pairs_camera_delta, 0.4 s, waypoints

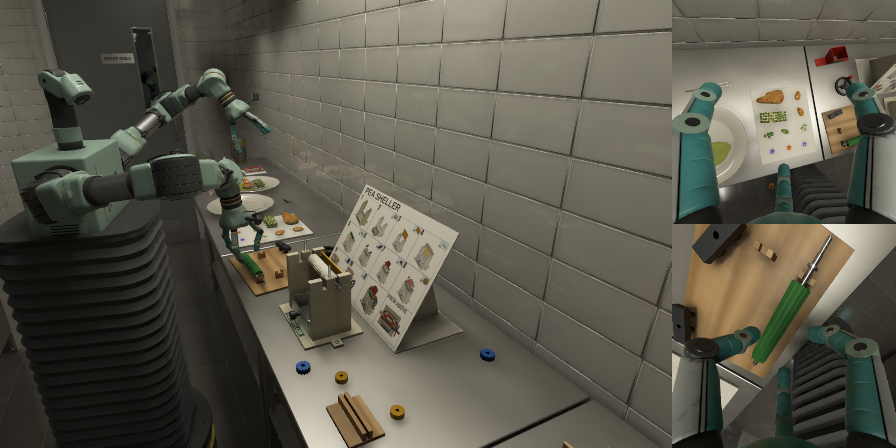R -276 82 1266, 13 90 42, -87 31 -40, 61, tips 0 -39 146, 34 19 147, -33 19 147. L -292 -321 1568, 59 76 28, 60 -17 -78, 142, tips 0 82 147, 71 -41 147, -71 -41 147. Base. Camera 618, -2 -93 -37

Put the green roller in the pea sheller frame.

R: position x=+7 y=+44 z=+19 rotation rx=-0.1 ry=-0.1 rz=+0.1 grip=-1 thumb thumb_x=+0 thumb_y=+0 thumb_z=+0 index index_x=+0 index_y=+0 index_z=+0 middle middle_x=-1 middle_y=+1 middle_z=+0 | L: position x=+0 y=+0 z=+0 rotation rx=+0.1 ry=+0.0 rz=+0.0 | base forward=+0 left=+0 turn_left=+0.0
